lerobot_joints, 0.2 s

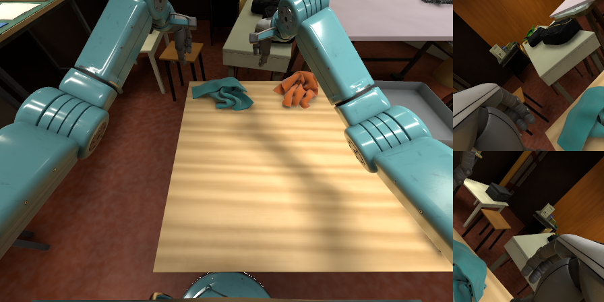R joints 81 9 -37 69 23 -73 24, 760 -102 920, 25 4 -97, 96 16 25, 34, tips 15 22 124, 21 71 125, 4 72 125. L joints 87 7 -35 57 25 -76 20, 771 127 920, 13 -2 -99, -99 10 -13, 40, tips 15 -20 125, 21 -74 126, 4 -75 126. Torso joints 166. Base. Head 0 55. Camera 205 0 1206, 57 0 -82, 0 -100 0
{"right_j1.pos": 81.5, "right_j2.pos": 9.3, "right_j3.pos": -37.5, "right_j4.pos": 69.5, "right_j5.pos": 23.4, "right_j6.pos": -72.9, "right_j7.pos": 23.8, "right_grip.pos": 36, "right_thumb_x.pos": 15.1, "right_thumb_y.pos": 22.4, "right_thumb_z.pos": 123.9, "right_index_x.pos": 21.0, "right_index_y.pos": 71.5, "right_index_z.pos": 125.0, "right_middle_x.pos": 3.8, "right_middle_y.pos": 71.8, "right_middle_z.pos": 125.0, "left_j1.pos": 87.1, "left_j2.pos": 6.5, "left_j3.pos": -34.7, "left_j4.pos": 56.7, "left_j5.pos": 24.6, "left_j6.pos": -75.9, "left_j7.pos": 20.2, "left_grip.pos": 42, "left_thumb_x.pos": 14.9, "left_thumb_y.pos": -19.6, "left_thumb_z.pos": 124.5, "left_index_x.pos": 20.8, "left_index_y.pos": -74.4, "left_index_z.pos": 125.6, "left_middle_x.pos": 4.1, "left_middle_y.pos": -74.8, "left_middle_z.pos": 125.6, "t1.pos": 166.0, "forward.pos": 0.0, "left.pos": 0.0, "turn_left.pos": 0.0, "pan.pos": 0.0, "tilt.pos": 55.0}

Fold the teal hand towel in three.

{"right_j1.pos": 82.0, "right_j2.pos": 9.5, "right_j3.pos": -36.2, "right_j4.pos": 73.1, "right_j5.pos": 22.6, "right_j6.pos": -75.7, "right_j7.pos": 23.9, "right_grip.pos": 36, "right_thumb_x.pos": 15.2, "right_thumb_y.pos": 22.2, "right_thumb_z.pos": 123.9, "right_index_x.pos": 20.7, "right_index_y.pos": 72.1, "right_index_z.pos": 125.3, "right_middle_x.pos": 3.8, "right_middle_y.pos": 71.2, "right_middle_z.pos": 125.0, "left_j1.pos": 87.4, "left_j2.pos": 7.2, "left_j3.pos": -33.5, "left_j4.pos": 61.3, "left_j5.pos": 23.7, "left_j6.pos": -79.0, "left_j7.pos": 20.8, "left_grip.pos": 42, "left_thumb_x.pos": 15.0, "left_thumb_y.pos": -19.3, "left_thumb_z.pos": 124.5, "left_index_x.pos": 20.8, "left_index_y.pos": -74.6, "left_index_z.pos": 125.9, "left_middle_x.pos": 4.1, "left_middle_y.pos": -74.7, "left_middle_z.pos": 125.7, "t1.pos": 141.8, "forward.pos": 0.0, "left.pos": 0.0, "turn_left.pos": 0.0, "pan.pos": -0.1, "tilt.pos": 55.0}
